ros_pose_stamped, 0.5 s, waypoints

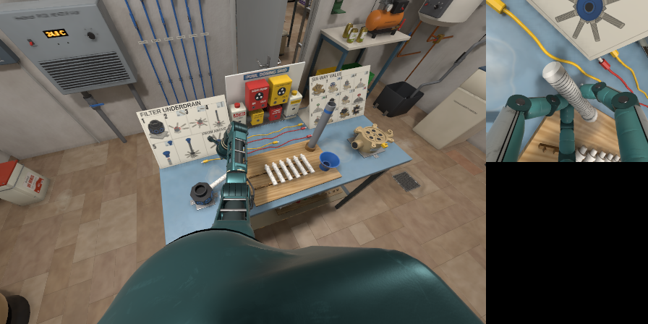R 607 -215 935, 32 -27 -91, -1 -96 29, 11, tips 0 -7 146, 24 14 153, -6 4 147. Base. Head -26 55. Camera 95 -31 1639, 52 -25 -82, -44 -90 0
pose: {position: {x: 0.6067, y: -0.2155, z: 0.9346}, orientation: {x: 0.977, y: 0.019, z: 0.159, w: 0.143}}
gripper: {position: 0.0109}
thumb: {thumb_x: 0.0000, thumb_y: -0.0066, thumb_z: 0.1462}
index: {index_x: 0.0239, index_y: 0.0138, index_z: 0.1529}
middle: {middle_x: -0.0061, middle_y: 0.0035, middle_z: 0.1473}
base: {forward: 0.0000, left: 0.0000, turn_left: 0.000}
head: {pan: -0.451, tilt: 0.960}

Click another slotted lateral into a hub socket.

pose: {position: {x: 0.6210, y: -0.1690, z: 0.9422}, orientation: {x: 0.965, y: -0.239, z: 0.104, w: -0.006}}
gripper: {position: 0.0212}
thumb: {thumb_x: 0.0000, thumb_y: 0.0114, thumb_z: 0.1335}
index: {index_x: -0.0195, index_y: -0.0114, index_z: 0.1196}
middle: {middle_x: 0.0205, middle_y: -0.0117, middle_z: 0.1219}
